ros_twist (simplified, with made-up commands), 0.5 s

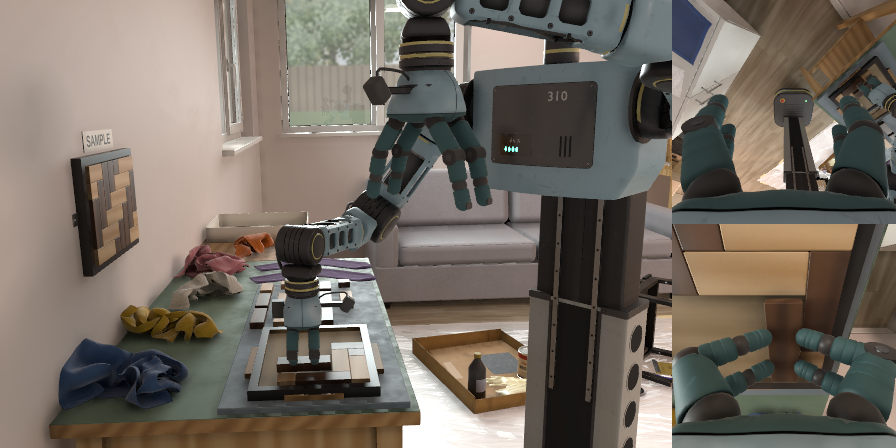R 484 -229 43, 0 0 -100, 63 77 0, 20, tips 19 -18 108, 19 18 108, -19 18 109, -19 -18 109. L 560 109 396, 0 0 -100, 0 -100 0, 112, tips 19 66 131, 19 -66 131, -19 -66 131, -19 66 131. Camera 1074 537 491, -65 -74 -20, -75 66 -2

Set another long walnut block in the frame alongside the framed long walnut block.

right_twist: {linear: {x: 0.000, y: 0.006, z: -0.017}, angular: {x: 0.00, y: 0.00, z: 0.00}}
right_gripper: {position: 0.005}
right_thumb: {thumb_x: 0.000, thumb_y: 0.000, thumb_z: 0.000}
right_index: {index_x: 0.000, index_y: 0.000, index_z: 0.000}
right_middle: {middle_x: 0.000, middle_y: 0.000, middle_z: 0.000}
right_ring: {ring_x: 0.000, ring_y: 0.000, ring_z: 0.000}
left_twist: {linear: {x: 0.000, y: 0.000, z: 0.000}, angular: {x: 0.00, y: 0.00, z: 0.00}}
left_gripper: {position: 0.112}
left_thumb: {thumb_x: 0.000, thumb_y: 0.000, thumb_z: 0.000}
left_index: {index_x: 0.000, index_y: 0.000, index_z: 0.000}
left_middle: {middle_x: 0.000, middle_y: 0.000, middle_z: 0.000}
left_ring: {ring_x: 0.000, ring_y: 0.000, ring_z: 0.000}
